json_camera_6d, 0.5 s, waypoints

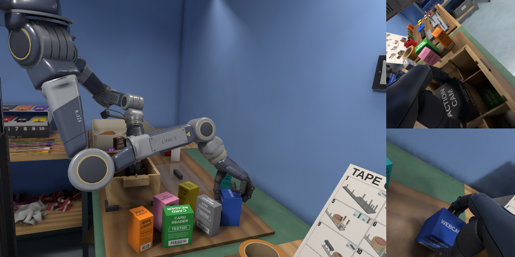R 115 208 794, -7 97 21, 99 5 12, 68, tips 15 5 124, 24 88 125, 7 88 125, -10 40 66, -21 39 59. L -215 131 922, -7 97 22, -37 -23 90, 69, tips 15 -5 125, 23 -88 125, 6 -89 125, -10 -42 56, -22 -42 51. Base. Camera 462, 8 -97 -22
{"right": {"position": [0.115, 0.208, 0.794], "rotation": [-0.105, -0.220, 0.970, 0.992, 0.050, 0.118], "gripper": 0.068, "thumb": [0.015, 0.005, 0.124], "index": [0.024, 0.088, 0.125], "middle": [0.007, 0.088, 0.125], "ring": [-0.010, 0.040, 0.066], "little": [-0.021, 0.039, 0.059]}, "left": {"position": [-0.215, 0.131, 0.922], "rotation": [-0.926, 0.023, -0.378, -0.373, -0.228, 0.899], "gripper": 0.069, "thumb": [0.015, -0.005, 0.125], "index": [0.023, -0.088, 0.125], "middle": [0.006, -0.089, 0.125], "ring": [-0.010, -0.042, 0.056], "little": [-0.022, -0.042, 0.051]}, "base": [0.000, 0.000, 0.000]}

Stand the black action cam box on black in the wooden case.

{"right": {"position": [0.115, 0.207, 0.794], "rotation": [-0.105, -0.220, 0.970, 0.992, 0.050, 0.118], "gripper": 0.068, "thumb": [0.015, 0.005, 0.124], "index": [0.024, 0.088, 0.125], "middle": [0.007, 0.089, 0.125], "ring": [-0.010, 0.040, 0.065], "little": [-0.021, 0.039, 0.060]}, "left": {"position": [-0.217, 0.143, 0.925], "rotation": [-0.925, 0.023, -0.379, -0.374, -0.229, 0.899], "gripper": 0.054, "thumb": [0.016, -0.017, 0.125], "index": [0.024, -0.082, 0.125], "middle": [0.006, -0.082, 0.124], "ring": [-0.010, -0.042, 0.056], "little": [-0.021, -0.041, 0.051]}, "base": [0.000, 0.000, 0.000]}
